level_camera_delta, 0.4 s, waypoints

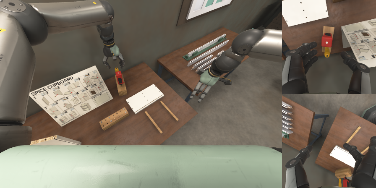R 350 490 377, 7 97 25, -44 25 -86, 86, tips 0 -56 145, 23 103 129, 0 47 147, -23 103 129. L -177 482 536, -1 100 -2, -95 -1 -31, 64, tips 0 41 145, 23 -40 147, 0 -40 147, -23 -39 147. Base. Head 0 57. Camera 774, 0 84 54, 100 0 0

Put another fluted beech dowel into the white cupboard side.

R499500501500500500471t500513500i500500500m500481500r500500500 L499500500500500500499i500500500m500500500r500500500 B499500547
